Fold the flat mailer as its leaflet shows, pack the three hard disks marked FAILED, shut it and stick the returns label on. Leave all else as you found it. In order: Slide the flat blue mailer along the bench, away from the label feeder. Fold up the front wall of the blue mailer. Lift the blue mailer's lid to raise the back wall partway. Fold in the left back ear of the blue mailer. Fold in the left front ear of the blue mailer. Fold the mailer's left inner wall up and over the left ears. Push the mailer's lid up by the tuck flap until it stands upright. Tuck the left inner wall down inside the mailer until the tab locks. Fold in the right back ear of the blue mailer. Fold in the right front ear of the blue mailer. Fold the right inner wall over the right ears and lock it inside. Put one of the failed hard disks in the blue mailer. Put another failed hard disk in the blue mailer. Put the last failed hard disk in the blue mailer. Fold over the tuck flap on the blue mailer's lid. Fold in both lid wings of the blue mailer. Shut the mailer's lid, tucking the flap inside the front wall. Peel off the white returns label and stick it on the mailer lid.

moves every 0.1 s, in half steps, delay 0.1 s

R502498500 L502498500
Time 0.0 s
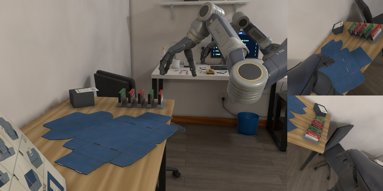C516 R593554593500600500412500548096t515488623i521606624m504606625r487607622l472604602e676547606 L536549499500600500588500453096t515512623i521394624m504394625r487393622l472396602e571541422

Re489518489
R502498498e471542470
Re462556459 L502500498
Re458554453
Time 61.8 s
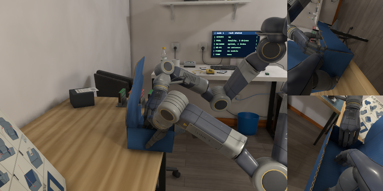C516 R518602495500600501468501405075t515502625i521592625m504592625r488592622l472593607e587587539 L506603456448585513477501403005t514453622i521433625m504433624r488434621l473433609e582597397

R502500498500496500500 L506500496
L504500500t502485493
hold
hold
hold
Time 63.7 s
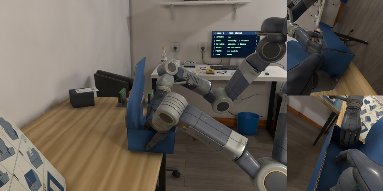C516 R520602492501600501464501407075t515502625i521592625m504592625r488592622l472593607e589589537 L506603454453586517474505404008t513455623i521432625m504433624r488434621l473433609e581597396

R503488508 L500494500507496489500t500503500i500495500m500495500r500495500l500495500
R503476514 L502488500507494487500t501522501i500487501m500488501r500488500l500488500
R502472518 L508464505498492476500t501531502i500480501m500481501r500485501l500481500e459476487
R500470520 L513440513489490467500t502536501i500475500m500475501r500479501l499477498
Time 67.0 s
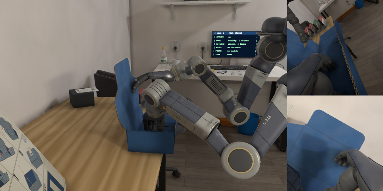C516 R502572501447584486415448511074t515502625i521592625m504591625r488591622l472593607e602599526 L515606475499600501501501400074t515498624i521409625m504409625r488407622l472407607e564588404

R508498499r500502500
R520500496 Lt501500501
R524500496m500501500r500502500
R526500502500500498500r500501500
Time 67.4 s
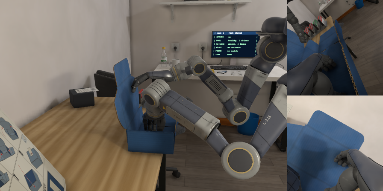C516 R503572501447583487415448511075t515502625i521592625m503592625r488592622l472593607e603599525 L515606475499600501501501400075t515498624i521408625m504409625r488407622l472407607e564588404

R539504533495500490500e519506512 Lm499495501
R554508568488498481500
R554512590486496475500r500499500 Lt500499500i500502500m499499500
R545516599486494475500 Lt500493501i500505501m500502500
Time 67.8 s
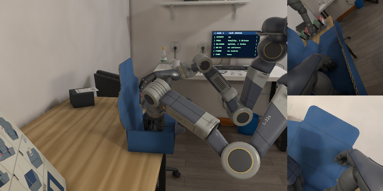C516 R512573508453586483412455513075t515502625i521592625m504592625r488593622l472593607e607600527 L515605475499600501501501400074t515498625i521408625m504409625r488407622l472407607e564588404

R531522602486494475500 Lt500487500i500508501m500504500
R519528603486496475500 Lm500503500
R504536598488496475500 Lt501486500i500507500
R487542587488496475500 Li500506500
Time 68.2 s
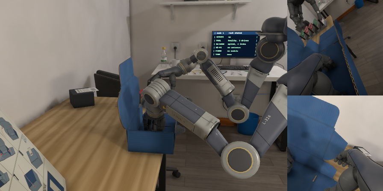C516 R520578529470591471405473514075t515502625i521592625m504592625r488592622l472593607e607599533 L515606475499600500501500400071t515496625i521410626m504410625r488407622l472407607e564588404

R467548565488496477500 Lt501492500i500504500
R451552542488498479500 Lt501496500i500501500m500499500
R445548513490498481500 Lt500499500
R447538492493498485500 Lt500501500i500499500m500498500
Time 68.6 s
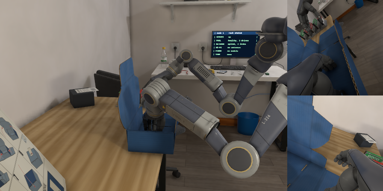C516 R514588544488592462401492512075t515502625i521592625m504592625r488592622l472593607e600594541 L515605475499600500501500400065t515492625i521412625m504411625r488407622l472407607e564588404

R467522491495500492500 Lt500502500
R490506495 Lt500503500i499498500
Lt500504500
R502500498502500500500
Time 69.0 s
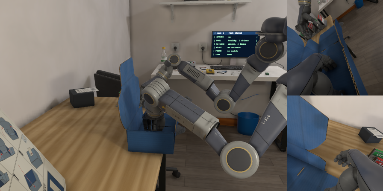C516 R507594543495590457401500512075t515502625i521592625m504592625r488592622l472593607e596592542 L515606475499600500501500400066t515492625i522412625m504410625r488407622l472407607e564588404

R499502492 Li500497500m500499501
R497510460500504500500
R502518428500508500500 Lt500504500
R523512436502500500500
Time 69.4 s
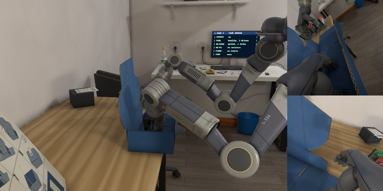C516 R507595540494591458401500513075t515502625i521592625m504592625r488592622l472593607e597593540 L515606475499600500501500400067t515493625i521412625m504410625r488407622l472407607e564588404

R545502460504490500500 Lt500504500
R554498471502482500500
R551496467500476500500
R538496455500472500500
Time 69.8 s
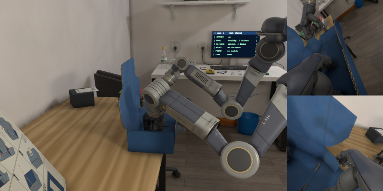C516 R515596529496591459400499508075t515502625i521593625m504592625r488592622l472593607e602597535 L515606475499600500501500400070t515495625i521411625m505410625r488407622l472407607e564588404

R521500442500474502500
R501506436499480514500
R484512435496492526500i501498500
R472516434497524530500
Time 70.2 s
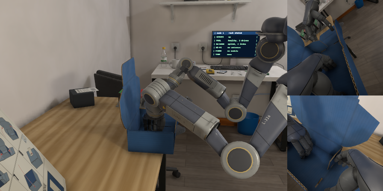C516 R520596516497591459401492489075t515502625i521592625m504592625r488592622l472593607e608600530 L515606475499600500501500400071t515496625i521411625m505410625r488407622l472407607e564588404

R464516437498552528500
R465510449500554524500
R471506466500542520500m501500500
R481504484499522512500m501501500
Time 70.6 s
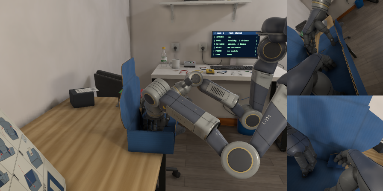C516 R513599505470588463405475517074t515502625i522591625m503591625r488592622l472593607e618603522 L515606475499600500501500400071t514496625i521410625m504410625r488407622l472407607e564588404

R496502498500504502500i499501500
R516496519501476490500m501503500
R533490539500454478500m501503500
R545484558502448472500
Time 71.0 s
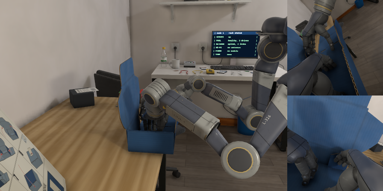C516 R512599504467587464406473520074t515502625i521592625m504591625r488592622l472593607e619604522 L515606475499600500502500400071t515496625i521410625m504410625r488407622l472407607e564588404

R548482570507454469500
R547482574514476471500m499500500e450478554
R537484579516502477500 Le503502494
R500494596509528485500m500499500
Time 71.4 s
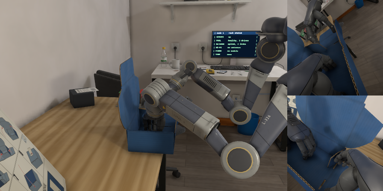C516 R524596520499594465400496491075t515502625i521592625m504593625r488592622l472593607e607599533 L515606475499600500501500400071t515496625i521410625m505410625r488407622l472407607e564588403

R475502607499544494500m500499500
R522504574498548498500
R583502529500546500500
R581500489500538500500
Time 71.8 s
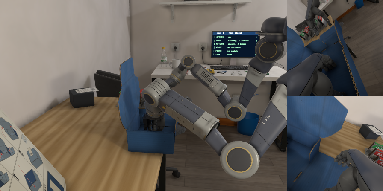C516 R527596538492594467403500523075t515502625i521592625m504592625r488592622l472593607e613601531 L514606475499600500501500400071t515497625i521411625m505410625r488407622l472407607e564587403

R547500466500530500500
R506500455500520500500
R478500458500516500500
R460500477500522500500
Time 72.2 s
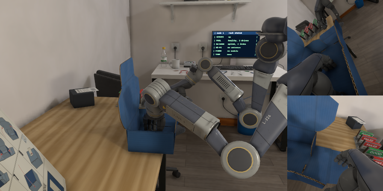C516 R534596532485594469409500542075t515502625i521592625m504592625r488592622l472593607e618603525 L515606475499600500502500400071t514496625i521410625m504410625r488407622l472407607e564587403

R449500496500530500500
R446498497500538500500
R449500488500542500500
R457500470500546500500t502501500
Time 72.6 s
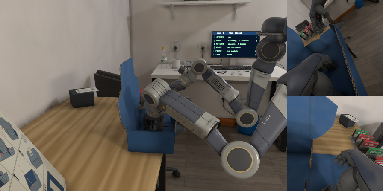C516 R524596530479594473420500560076t514501624i521592625m504592625r488592622l472593607e612602527 L515606475499600500502500400071t514496625i521411625m504410625r488407622l472407607e564587403

R470500454500548498500
R491502443498546498500t503502500
R509502437496542498500
R521504440494522497500
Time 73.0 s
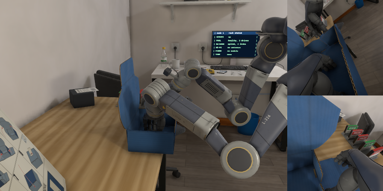C516 R518596520471594482449501586074t514503624i521592625m504592625r488592622l472593607e602599524 L515606475499600500502500400071t515496625i521411625m504410625r488407622l472407607e564587403

R528506447490500495500
R527506462487488493500t501498500
R522504474490484495500
R511500487
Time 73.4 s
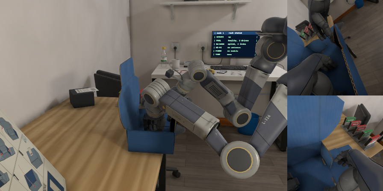C516 R523597510475593475449509586074t517503625i521592625m504592625r488592622l472593607e604600522 L515606475499600500502500400071t515496625i521410625m504410625r488407622l472407607e564587403

R504500496500496498500t499497499
R502500498
Rt498495499
R500500500500502500500t497491499i500503500m500503500r500503500l500503499
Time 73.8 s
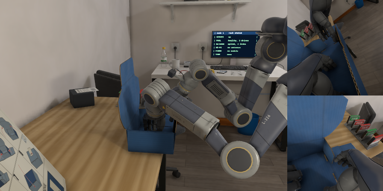C516 R524597509476593473447511584072t517505625i521592625m504592625r488592622l472593607e604600522 L515606475499600500501500400071t515496625i521410625m505410625r488407622l472407607e564587403

R489498513504512504500t497482498i500508501m500511500r500512500l500509496
R476494528510518505500t497471492i500519496m500519497r500517497l500515491
R466492549513506507500t499469486i500521491m500522492r500524491l500519487
R461492562513488507500t501470478i500522486m500525485r500522488l498522481
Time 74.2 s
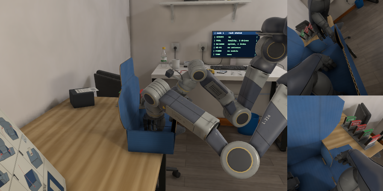C516 R522596512473594479453507588096t515488623i521602625m504602625r488603621l472602604e602599522 L515606475499600500502500400071t514496625i521410625m504410625r488407622l472407607e564587403

R463494561514466503500t498477474i500519486m500517489r500520486l498515486e505498530
R468494551516450499500t497486480i500514489m500512491l498510490
R472496545516444499500t498493489m500506495r500507494
R483498540514444499500t504498499i500503497
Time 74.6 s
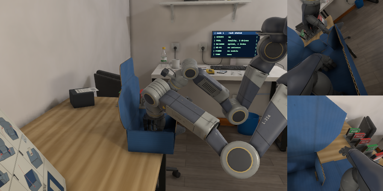C516 R513595526477596483431496572096t510463604i521628609m504628610r488629606l470625584e602598529 L515606475499600500501500400071t514496625i521410625m504410625r488407622l472407607e564587403

R535504529508450505500t506500501
R588514519501460514500t504500501
R613520512497464516500t502501501
R613522512497464516500
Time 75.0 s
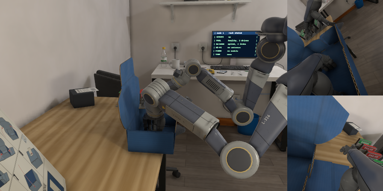C516 R524597531477595479411488543096t515463605i521630607m504630608r488631604l470624585e621604524 L515606475499600500501500400071t515496625i521410625m505410625r488407622l472407607e564587403

R607526513497464516500
R604530513497464516500
R600536514497464514500
R596544514497464514500
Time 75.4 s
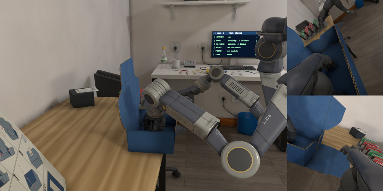C516 R545602534473592471405478522096t515464606i521630607m504630608r488631604l470624585e637604509 L515606475499600500502500400071t514496625i521410625m504410625r488407622l472407607e564587403

R588558517497462514500
R576572518497462514500
R544588520497462516500
R506592522497464514500
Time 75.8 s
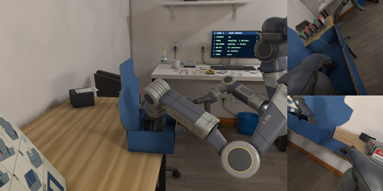C516 R564614537471588462406467496096t515464606i521630607m504630608r488631604l470624585e640602499 L515606475499600500502500400071t514496625i521410625m504410625r488407622l472407607e564587403

R466560519499478508500
R441516515
R455478512506496499500
R481452514512492503500
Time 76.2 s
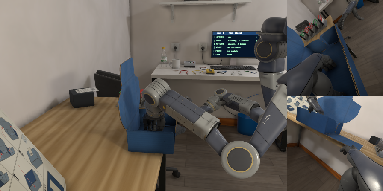C516 R559626541471585456410460482096t515464606i521630607m504630608r488631604l470624584e635604507 L515606475499600500502500400071t514496625i521411625m504410625r488407622l472407607e564587403

R487442515523488508500
R481442516533484511500m500501500
R475438510539482515500
R470436503539484515500
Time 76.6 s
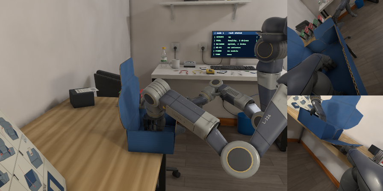C516 R554613545469590471416459464096t515464606i521630607m504630609r488631604l470624584e629604515 L514606475499600500502500400071t515496625i521411625m504410625r488407622l472407607e564587403

R471436488535488513500
R474442480529490512500
R485466485517494509500m500501499
R496488494506498503500
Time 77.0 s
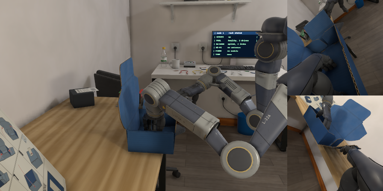C516 R548602544463592489423463448096t515464606i521629607m504630608r488631604l470624584e627604518 L514606475499600500502500400071t515496625i521411625m504410625r488407622l472407607e564587403

Ri501501499
hold
R494496499500498502500t500503504i501497503m500495504r500496504l501496505
R467470495508486505500t500511510i501489509m500487510r500488510l502489511
